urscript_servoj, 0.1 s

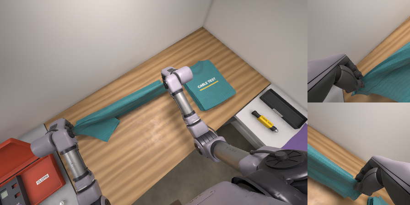R joints 11 4 96 4 -70 0, 545 -296 966, 0 0 -100, 100 1 0, 0, tips 14 36 125, 21 50 125, 5 52 126, -11 47 122, -28 48 109. L joints 11 5 97 4 -70 1, 542 300 965, 0 0 -100, -100 -1 0, 1, tips 15 -35 125, 21 -51 126, 5 -52 126, -11 -47 122, -28 -49 110. Torso joints 607. Base. Camera 209 -27 1694, 32 -18 -93, -49 -87 0
servoj([0.1943, 0.0751, 1.6749, 0.0733, -1.2250, 0.0022]) # right
rq_move(255) # right
set_thumb([0.014, 0.036, 0.125]) # right
set_index([0.021, 0.050, 0.125]) # right
set_middle([0.005, 0.052, 0.126]) # right
set_ring([-0.011, 0.047, 0.122]) # right
set_little([-0.028, 0.048, 0.109]) # right
servoj([0.1836, 0.0848, 1.6845, 0.0759, -1.2209, 0.0160]) # left
rq_move(252) # left
set_thumb([0.015, -0.035, 0.125]) # left
set_index([0.021, -0.051, 0.126]) # left
set_middle([0.005, -0.052, 0.126]) # left
set_ring([-0.011, -0.047, 0.122]) # left
set_little([-0.028, -0.049, 0.110]) # left
set_torso([0.607])
set_base([0.000, 0.000, 0.0000])

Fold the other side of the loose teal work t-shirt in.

servoj([0.2638, 0.0743, 1.6477, 0.0732, -1.2668, -0.0006]) # right
set_thumb([0.021, 0.078, 0.103]) # right
set_index([0.019, 0.028, 0.115]) # right
set_middle([0.005, 0.039, 0.119]) # right
set_little([-0.029, 0.048, 0.109]) # right
servoj([0.2524, 0.0853, 1.6592, 0.0778, -1.2646, 0.0128]) # left
rq_move(255) # left
set_thumb([0.021, -0.079, 0.102]) # left
set_index([0.019, -0.027, 0.114]) # left
set_middle([0.005, -0.039, 0.119]) # left
set_ring([-0.011, -0.046, 0.122]) # left
set_little([-0.029, -0.049, 0.110]) # left
set_base([0.000, 0.000, -0.0001])
